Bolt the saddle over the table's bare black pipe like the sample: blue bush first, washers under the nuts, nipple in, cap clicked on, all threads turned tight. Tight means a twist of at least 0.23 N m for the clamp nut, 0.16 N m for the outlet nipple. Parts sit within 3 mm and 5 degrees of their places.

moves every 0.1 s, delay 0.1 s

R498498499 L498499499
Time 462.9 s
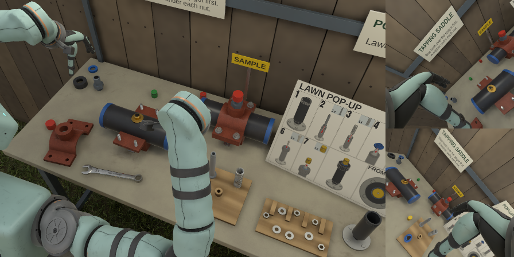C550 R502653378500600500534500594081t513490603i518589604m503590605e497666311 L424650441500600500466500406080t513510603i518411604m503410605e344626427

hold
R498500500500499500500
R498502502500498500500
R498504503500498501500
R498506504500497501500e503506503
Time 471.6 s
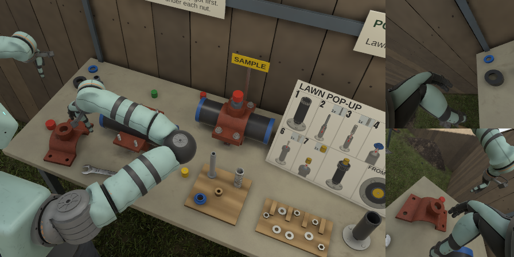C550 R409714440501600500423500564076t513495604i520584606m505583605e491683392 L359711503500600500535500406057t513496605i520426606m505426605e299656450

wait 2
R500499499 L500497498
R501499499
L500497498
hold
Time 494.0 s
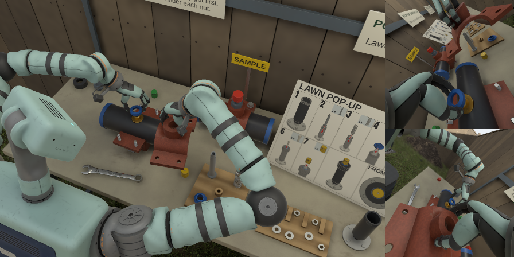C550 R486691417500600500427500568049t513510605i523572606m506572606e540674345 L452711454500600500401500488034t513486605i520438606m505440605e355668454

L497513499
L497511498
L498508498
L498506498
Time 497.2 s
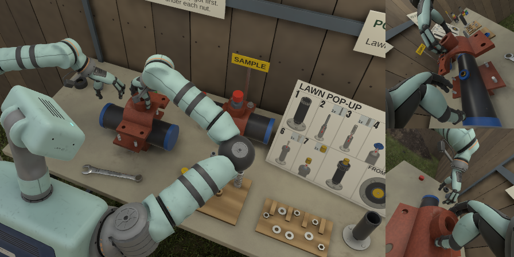C550 R458693447501600500440501580049t513510605i523572606m506572606e523672384 L426705465500600500401500489052t513493605i520428606m505429605e330668448

R485511513 L483510505
R491513508 L491510502
R496514503
R499512499 L500499498
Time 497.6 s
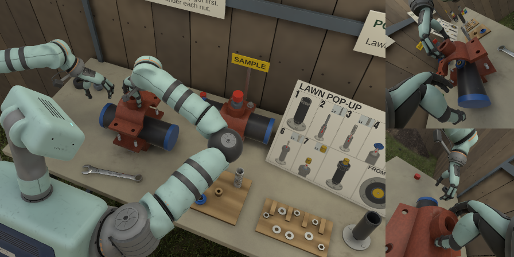C550 R452701453501600501442500581049t513510605i523572606m506572606e520677388 L419710468500600500401500489052t513493605i520428606m505429605e325670446

R500509497
R500503497
hold
hold
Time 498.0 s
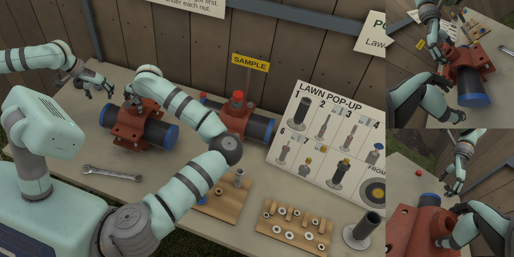C550 R452707453501600501441500581049t513510605i523572606m506572606e521680388 L419710467500600500401500489052t513493605i520428606m505429605e325669446

hold
hold
hold
hold
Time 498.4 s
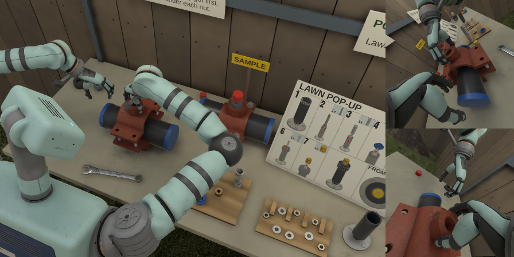C550 R452707453501600501441500581049t513510605i523572606m506572606e521680388 L419710467500600500401500489052t513493605i520428606m505429605e326670446

hold
hold
hold
L501498497
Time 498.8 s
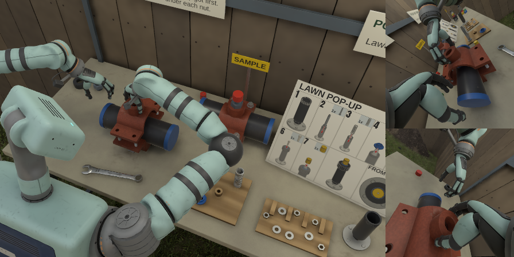C550 R452707453501600501441500581049t513510605i523572606m506572606e521680388 L419710467500600500401500489052t513493605i520428606m505429605e326670446

hold
hold
hold
R500499497
